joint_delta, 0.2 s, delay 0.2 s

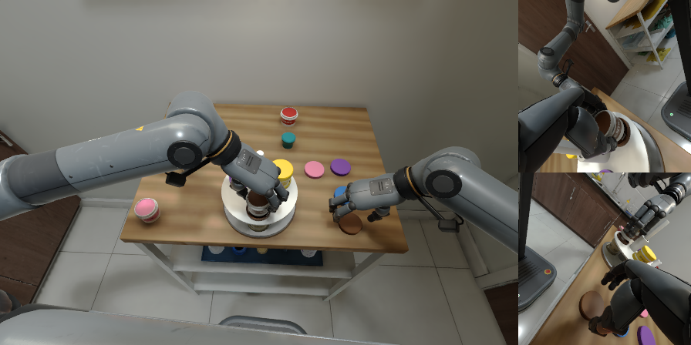R joints 4 70 -22 131 89 -62 -51, 398 -191 45, 5 1 -100, 1 100 1, 64, tips 17 6 123, 27 87 125, 6 87 124, -13 40 66. L joints 36 60 -45 138 84 -65 -34, 379 32 123, 9 -5 -99, 26 97 -3, 40, tips 17 -19 123, 26 -77 125, 6 -74 124, -14 -43 56. Torso joints 695. Base. Head 5 55. Camera 122 7 589, 57 5 -82, 9 -100 0

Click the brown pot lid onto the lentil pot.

R498474461467467517474492t500507500i499495500m500494500r500500500 L486495486486489512482485t502485497i499509498m500508498r500500500 B500500500 E499500
